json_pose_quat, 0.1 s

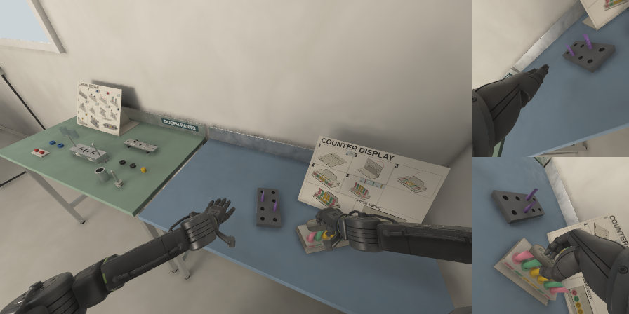R 376 -377 115, 3 -19 -98, 100 -3 3, 24, tips 12 21 105, 20 58 105, 6 57 105, -8 34 51, -18 33 47. L 463 -41 113, 8 -4 -100, -90 43 -9, 25, tips 46 -87 62, 23 -121 81, 4 -129 86, -15 -122 82, -33 -103 71. Base. Camera 136 -20 692, 74 -17 -65, -22 -98 0
{"right": {"position": [0.376, -0.377, 0.115], "rotation": [0.078, 0.715, 0.693, -0.057], "gripper": 0.024, "thumb": [0.012, 0.021, 0.105], "index": [0.020, 0.058, 0.105], "middle": [0.006, 0.057, 0.105], "ring": [-0.008, 0.034, 0.051], "little": [-0.018, 0.033, 0.047]}, "left": {"position": [0.463, -0.041, 0.113], "rotation": [0.025, -0.533, 0.845, -0.037], "gripper": 0.025, "thumb": [0.046, -0.087, 0.062], "index": [0.023, -0.121, 0.081], "middle": [0.004, -0.129, 0.086], "ring": [-0.015, -0.122, 0.082], "little": [-0.033, -0.103, 0.071]}, "base": [0.000, 0.000, 0.000]}

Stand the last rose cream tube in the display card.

{"right": {"position": [0.361, -0.441, 0.133], "rotation": [0.059, 0.718, 0.694, -0.021], "gripper": 0.025, "ring": [-0.008, 0.033, 0.053], "little": [-0.018, 0.033, 0.048]}, "left": {"position": [0.462, -0.041, 0.114], "rotation": [0.026, -0.533, 0.845, -0.036], "index": [0.022, -0.121, 0.081], "middle": [0.004, -0.129, 0.085], "little": [-0.034, -0.104, 0.071]}, "base": [0.000, 0.000, 0.001]}
